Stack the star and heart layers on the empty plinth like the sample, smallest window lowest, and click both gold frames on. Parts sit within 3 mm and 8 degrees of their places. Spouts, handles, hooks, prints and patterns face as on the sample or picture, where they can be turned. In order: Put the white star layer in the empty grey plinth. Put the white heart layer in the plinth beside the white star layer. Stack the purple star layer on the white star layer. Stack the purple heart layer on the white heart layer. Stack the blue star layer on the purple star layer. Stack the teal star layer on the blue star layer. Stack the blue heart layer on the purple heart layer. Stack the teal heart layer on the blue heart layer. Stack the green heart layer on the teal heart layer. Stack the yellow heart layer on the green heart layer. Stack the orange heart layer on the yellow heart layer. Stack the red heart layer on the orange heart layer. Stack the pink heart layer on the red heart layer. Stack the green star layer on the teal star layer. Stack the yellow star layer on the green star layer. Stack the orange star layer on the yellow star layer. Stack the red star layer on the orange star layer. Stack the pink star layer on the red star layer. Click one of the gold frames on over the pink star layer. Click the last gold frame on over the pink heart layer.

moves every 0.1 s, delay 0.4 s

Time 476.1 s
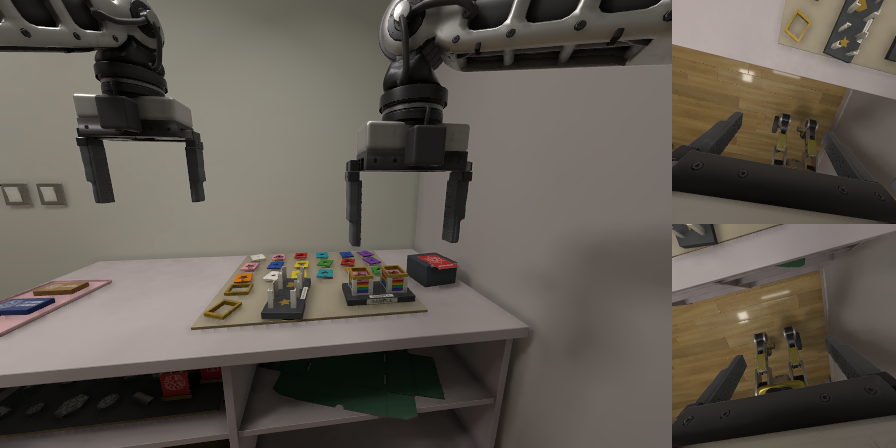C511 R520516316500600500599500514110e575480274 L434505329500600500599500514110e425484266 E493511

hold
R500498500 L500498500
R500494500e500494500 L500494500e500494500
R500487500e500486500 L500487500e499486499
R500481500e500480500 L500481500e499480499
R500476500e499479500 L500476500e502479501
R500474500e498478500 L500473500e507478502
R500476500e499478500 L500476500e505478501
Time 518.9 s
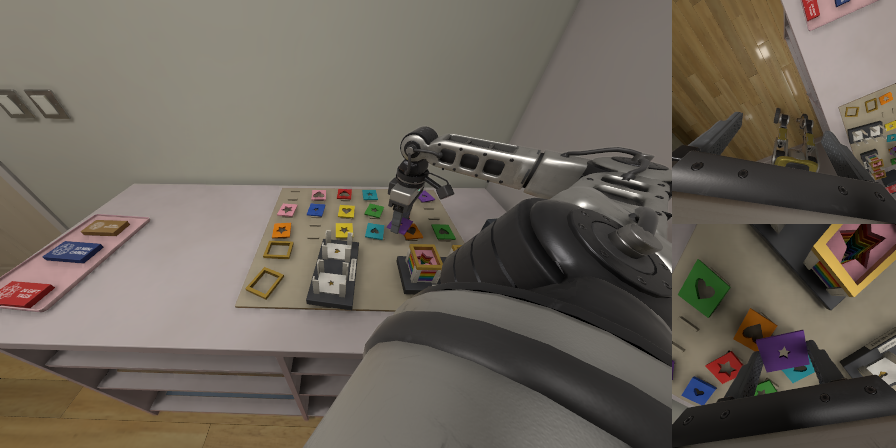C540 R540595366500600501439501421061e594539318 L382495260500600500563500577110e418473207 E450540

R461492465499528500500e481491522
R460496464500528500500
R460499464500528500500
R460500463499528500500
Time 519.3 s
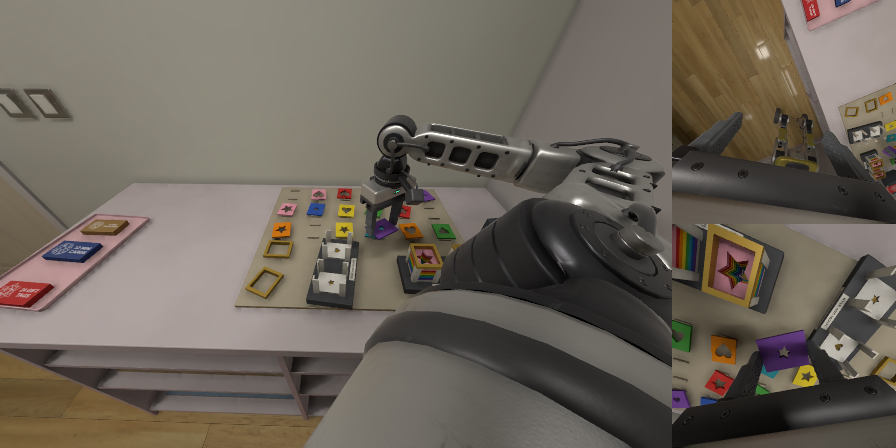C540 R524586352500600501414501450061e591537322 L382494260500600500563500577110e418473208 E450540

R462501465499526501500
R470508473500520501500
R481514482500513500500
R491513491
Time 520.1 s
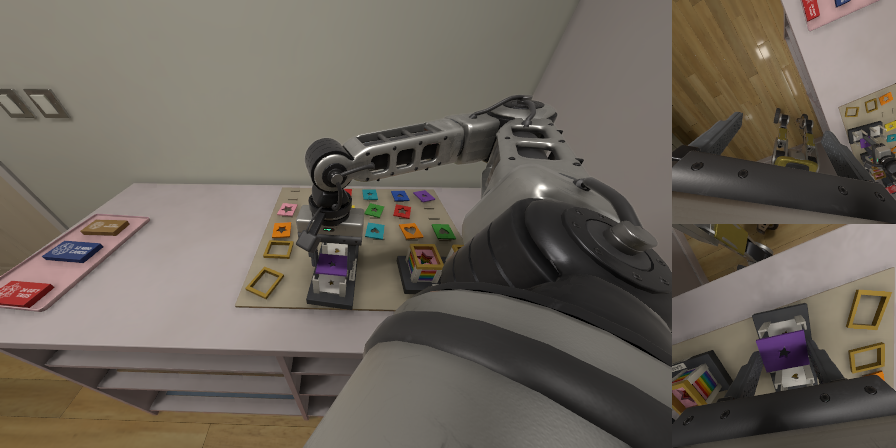C540 R497589326501600500401501513061e567527341 L382494260500600500563500577110e418473207 E450540

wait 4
R500502500500501500500
R500504500
R500505500
R500507500
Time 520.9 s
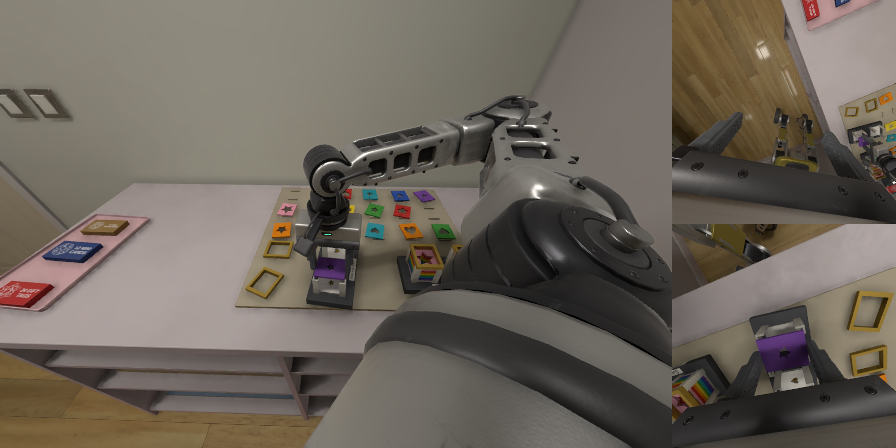C540 R496590326501600500401501513061e566527342 L382494260500600500563500577110e418473207 E450540

R500512500
R500518500
R500521500
R500520500
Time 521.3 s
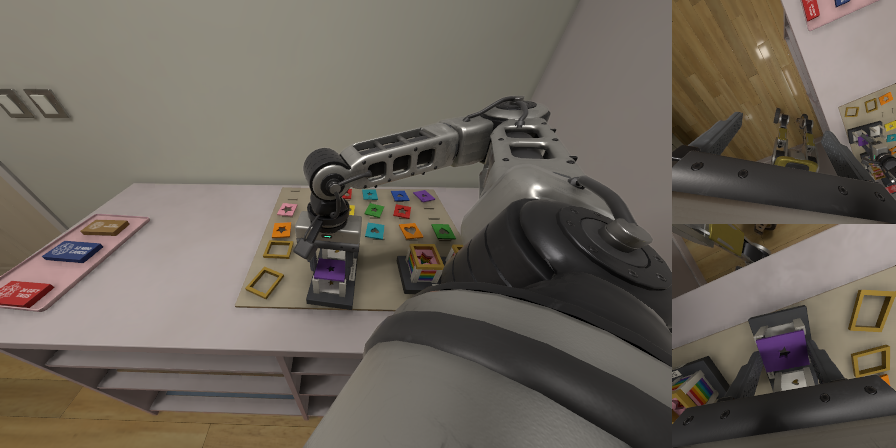C540 R496592326501600500401501514061e566527342 L382494260500600500563500577110e418473207 E450540

R501514500
R500507500
R500502500
hold
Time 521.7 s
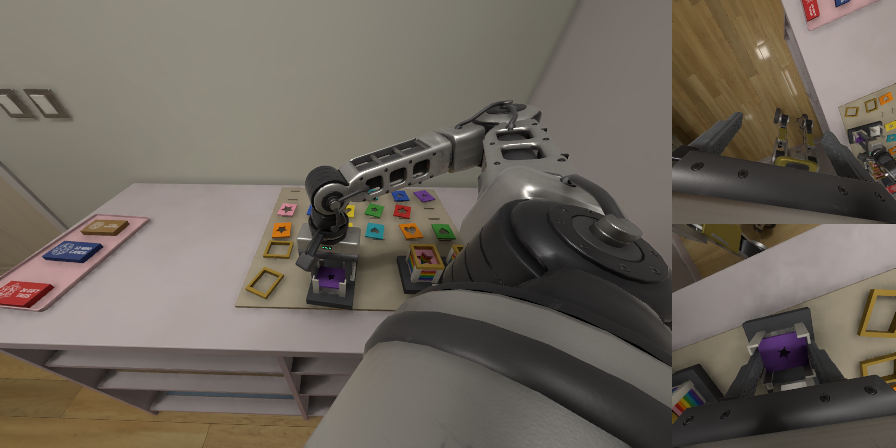C540 R496599326501600500401501514061e564528342 L382494260500600500563500577110e418473207 E450540

hold
R500500500500500500515
hold
hold
hold
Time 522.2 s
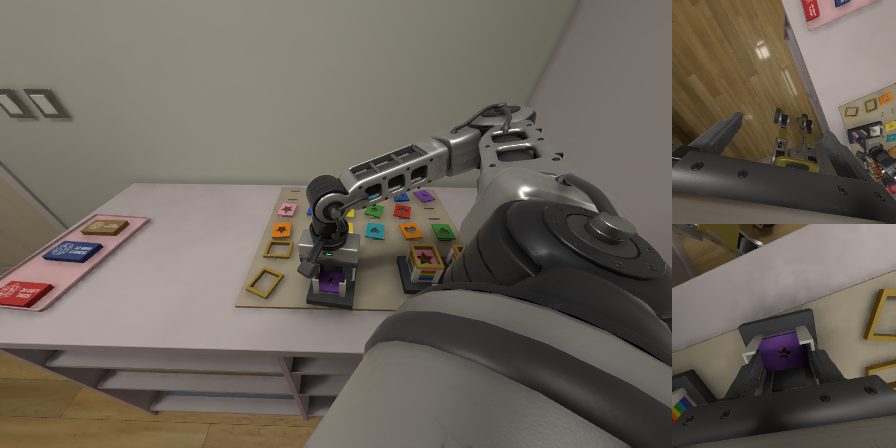C540 R497602326501600500401501514061e564529343 L382494260500600500563500577110e418473207 E450540

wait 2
R500485500
R501468501500501500500
R503456504499506501500
R508455509499512501488
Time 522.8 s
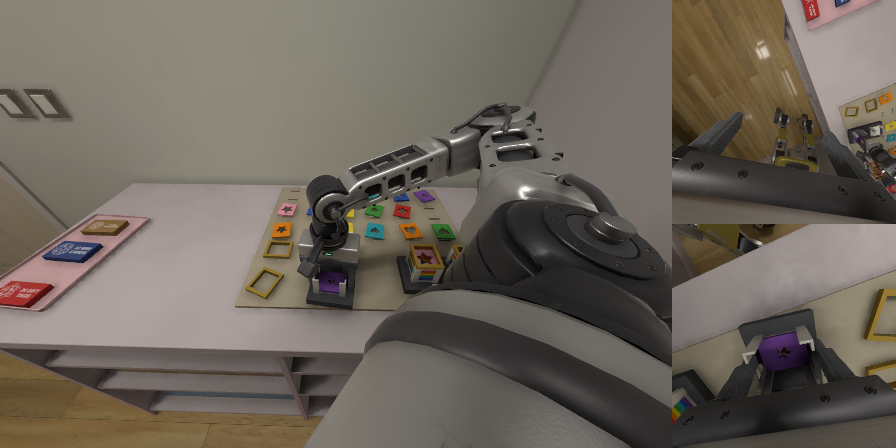C540 R496602326501600500401501514076e564529343 L382494260500600500563500577110e418473207 E450540

R519468522498522501500
R530485534496530501500
R536496540496534501500
R536500542497535502500e530516474
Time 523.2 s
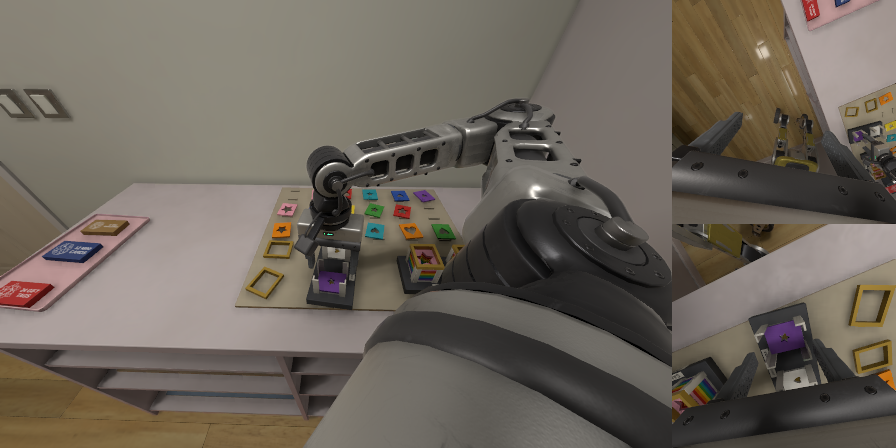C540 R497588327500600499402500519076e567528341 L382494260500600500563500577110e418473207 E450540

R535501542497535502500e524516477 Le500500500
R535501542498535503500e519514479
R535501542499535503500e514508483
R536501542499535503500e511507486
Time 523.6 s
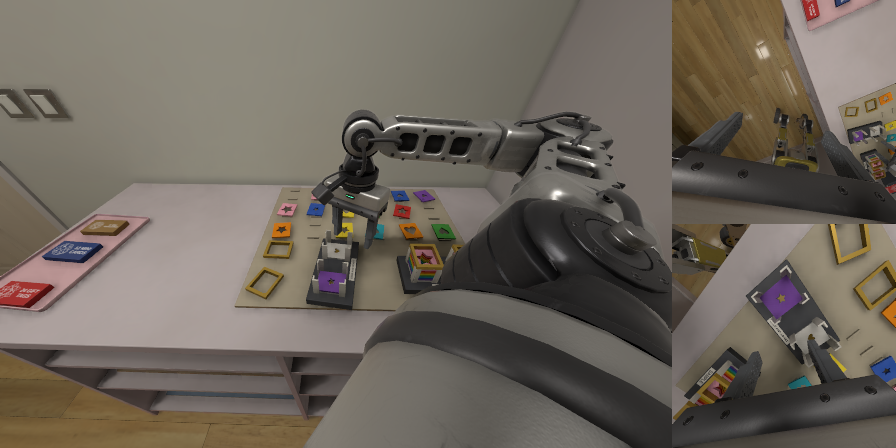C540 R510582341497600495419500559064e581531332 L382494260500600500563500577110e418473207 E450540

R535500543499535503500e507507490
R535500544500534503500e504505494
R535501544500534504500e502503497
R535500544501535504500e500501500
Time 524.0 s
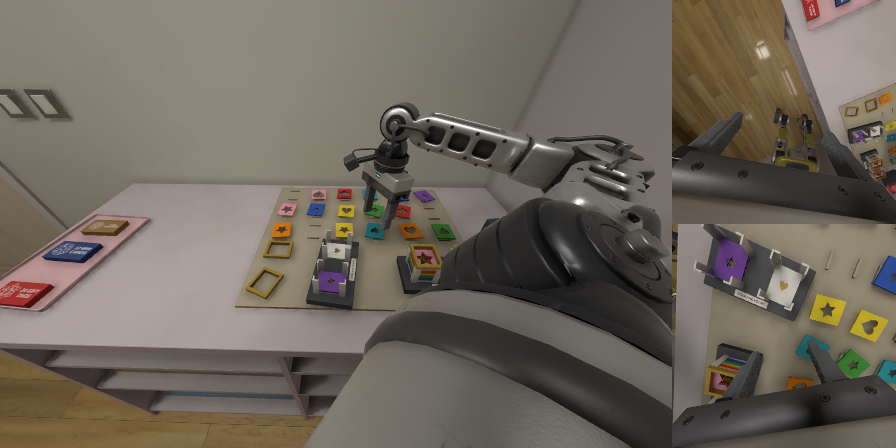C540 R524582359489599495459500591064e590537323 L382494260500600500563500577110e418473207 E450540

R535500544502535504500e498500503
R535500544502534503500e497498504
R535500545502534503500e494496508
R535499545503535503500e492495511
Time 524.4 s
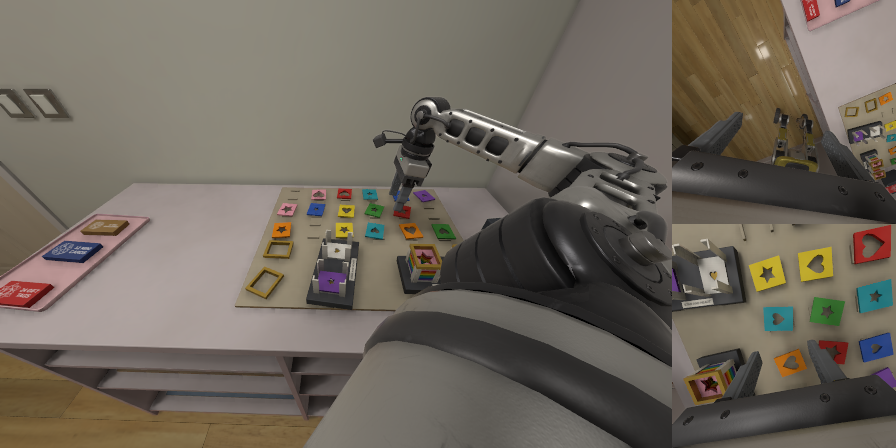C540 R539582378482598501509501600064e592539320 L382494260500600500563500577110e418473207 E450540

R536499545504535502500e490494513
R537500545504534502500
R536502545504534502500
R534507543504532501500
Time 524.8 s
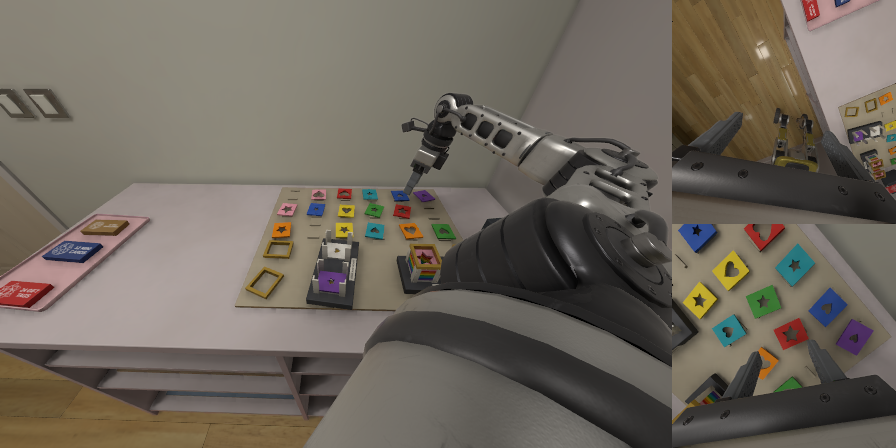C540 R555583397480597512557501582064e590538322 L382494260500600500563500577110e418473207 E450540

R524523532503522500500
R513538519
R506540508501502499500
R502532503
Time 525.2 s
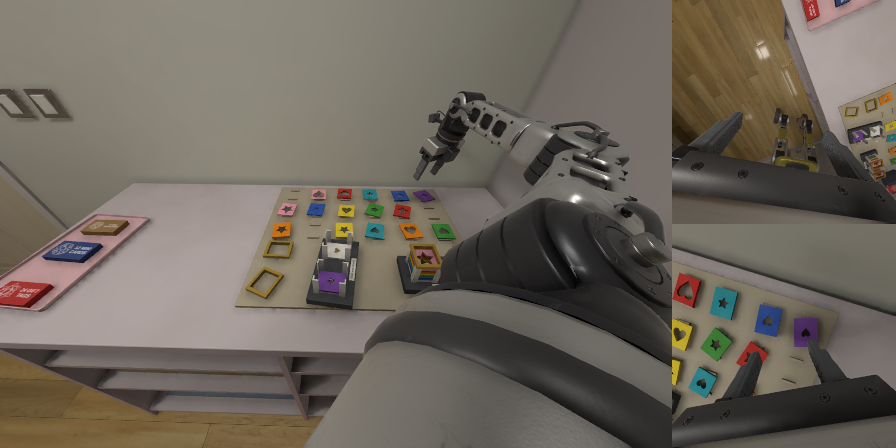C540 R570583415486596525590501544064e585534329 L382494260500600500563500577110e418473207 E450540

R499518501501500500500
R499507500
hold
hold
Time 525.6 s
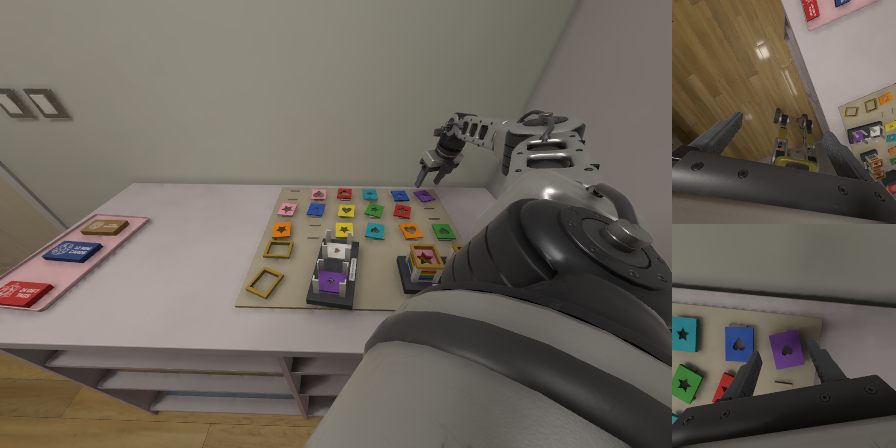C540 R576597422490595529595500531064e576531336 L382494260500600500563500577110e418473207 E450540

hold
R500506500
R500512500
R500514500
R500512500
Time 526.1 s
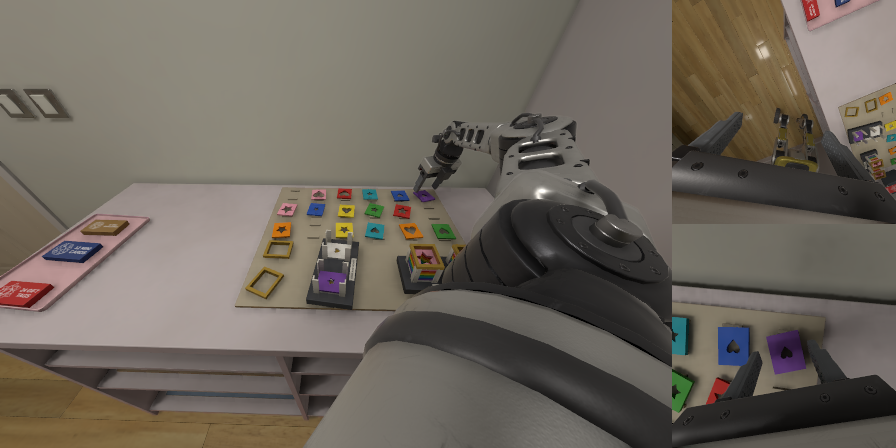C540 R576601422490595529595500531064e575531336 L382494260500600500563500577110e418473207 E450540

R500508500
hold
hold
R500499500500500500483
